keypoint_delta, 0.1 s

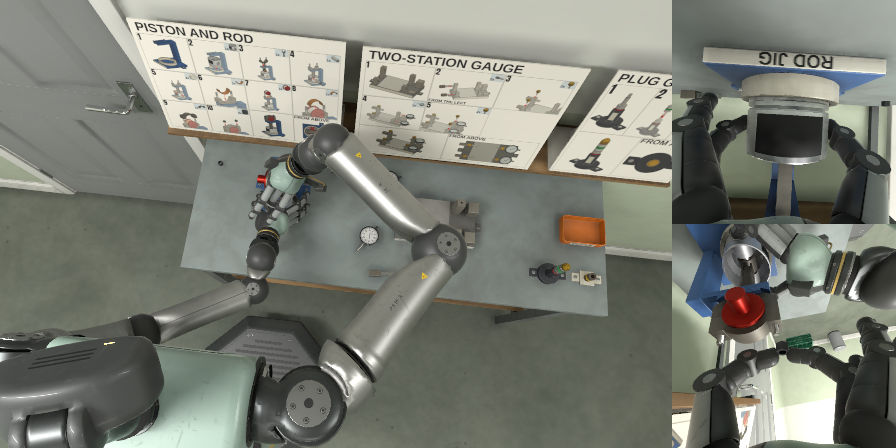R -164 1062 391, -54 84 -2, -15 -11 -98, 7, tips 0 -14 129, 23 83 143, 0 10 131, -23 83 143. L -159 1252 429, 11 50 86, -99 -1 14, 77, tips 0 52 145, 23 -78 145, 0 -43 144, -23 -77 145. Base. Camera 1307, 0 96 27, 100 0 0

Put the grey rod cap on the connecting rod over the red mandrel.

R497505503498499492501501505t500503497i500500500m500494497r500500500 L500499499515501498486500502t500486499i500499500m500521496r500500500 B500500500
